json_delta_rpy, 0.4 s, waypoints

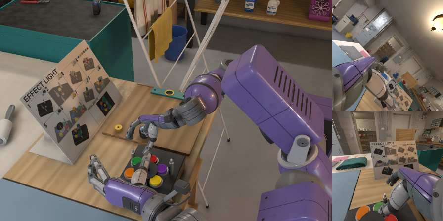R 574 -29 154, 34 46 -82, 85 -52 6, 70, tips 15 6 124, 23 91 125, 6 90 125, -10 40 66. L 482 253 404, 47 -88 -8, -88 -47 -4, 96, tips 15 12 123, 21 -106 124, 4 -106 125, -13 -107 122. Base. Camera 210 722 986, 26 -72 -64, -94 -33 -1

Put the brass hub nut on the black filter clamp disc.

{"right": {"position": {"x": 60.5, "y": -63.9, "z": -18.2}, "rotation": {"roll": -11.3, "pitch": 5.7, "yaw": 10.0}, "grip": 0.48, "thumb": {"thumb_x": 0.0, "thumb_y": 10.2, "thumb_z": 0.0}, "index": {"index_x": 0.0, "index_y": -13.7, "index_z": 0.2}, "middle": {"middle_x": 0.0, "middle_y": -12.7, "middle_z": 0.0}, "ring": {"ring_x": 0.0, "ring_y": 0.0, "ring_z": 0.1}}, "left": {"position": {"x": 0.2, "y": -0.2, "z": -0.2}}, "base": {"forward": 0.0, "left": 0.1, "turn_left": 0.0}}
